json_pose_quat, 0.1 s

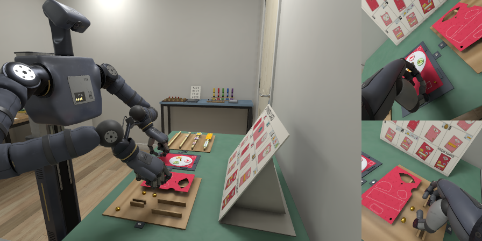R 521 -183 59, -16 32 -93, 97 20 -9, 17, tips 17 25 106, 17 70 107, 7 44 75, -10 40 66, -21 39 60. L 420 92 17, 0 0 -100, -100 -4 0, 3, tips 18 -34 106, 18 -59 108, 6 -45 63, -10 -43 56, -22 -42 51. Camera 798 -727 412, -31 92 -24, 95 31 -2
{"right": {"position": [0.521, -0.183, 0.059], "rotation": [0.165, -0.626, -0.758, -0.074], "gripper": 0.017, "thumb": [0.017, 0.025, 0.106], "index": [0.017, 0.070, 0.107], "middle": [0.007, 0.044, 0.075], "ring": [-0.010, 0.040, 0.066], "little": [-0.021, 0.039, 0.060]}, "left": {"position": [0.420, 0.092, 0.017], "rotation": [0.001, 0.721, -0.693, 0.000], "gripper": 0.003, "thumb": [0.018, -0.034, 0.106], "index": [0.018, -0.059, 0.108], "middle": [0.006, -0.045, 0.063], "ring": [-0.010, -0.043, 0.056], "little": [-0.022, -0.042, 0.051]}}

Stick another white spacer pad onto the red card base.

{"right": {"thumb": [0.018, 0.024, 0.106], "index": [0.017, 0.069, 0.107]}, "left": {"position": [0.420, 0.089, 0.012], "rotation": [0.001, 0.730, -0.683, 0.000], "gripper": 0.000, "thumb": [0.019, -0.039, 0.104], "index": [0.019, -0.055, 0.105], "ring": [-0.011, -0.043, 0.056], "little": [-0.021, -0.042, 0.052]}}
